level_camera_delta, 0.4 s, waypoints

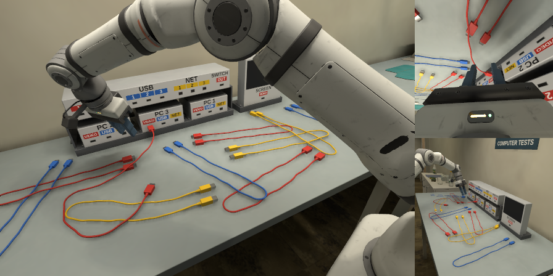R -247 313 562, 19 91 38, -90 0 44, 34. Camera 412, -2 53 85, 100 5 0

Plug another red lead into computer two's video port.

R471506472494551505500
